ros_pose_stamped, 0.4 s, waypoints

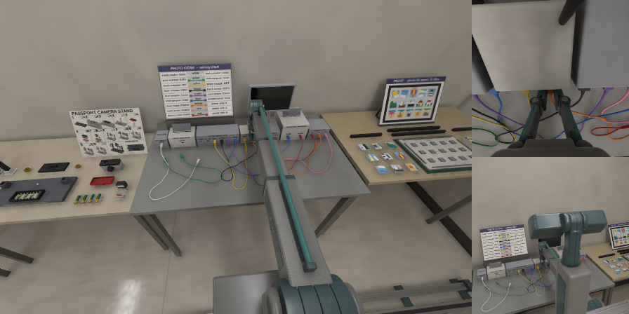R 880 -23 905, 2 0 -100, -1 -100 0, 11. Base. Camera 33 162 1659, 68 -7 -73, -10 -100 0
pose: {position: {x: 0.8799, y: -0.0230, z: 0.9051}, orientation: {x: 1.000, y: -0.003, z: 0.009, w: 0.001}}
gripper: {position: 0.0111}
base: {forward: 0.0000, left: 0.0000, turn_left: 0.000}

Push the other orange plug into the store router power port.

pose: {position: {x: 0.8838, y: -0.0232, z: 0.9041}, orientation: {x: 1.000, y: -0.003, z: 0.016, w: 0.001}}
gripper: {position: 0.0002}
base: {forward: 0.0000, left: 0.0001, turn_left: 0.000}
